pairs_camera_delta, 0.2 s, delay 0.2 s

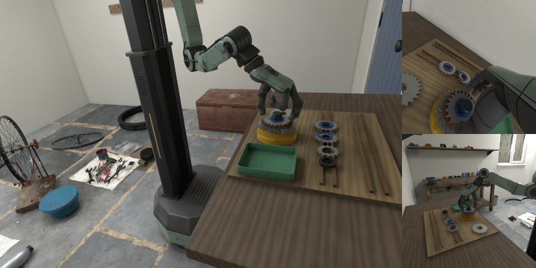R 252 -72 790, 12 87 49, 85 16 -51, 77, tips 20 8 149, 31 104 150, 8 104 150, -13 48 79. Base. Camera 1298, -12 -87 -48

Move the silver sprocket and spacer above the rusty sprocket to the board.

position x=+0 y=+9 z=+6 rotation rx=-0.1 ry=+0.1 rz=+0.0 grip=-1 thumb thumb_x=+0 thumb_y=+0 thumb_z=+0 index index_x=+0 index_y=+1 index_z=+0 middle middle_x=+0 middle_y=+0 middle_z=+0 ring ring_x=+0 ring_y=+0 ring_z=+0 | base forward=+0 left=+0 turn_left=+0.0
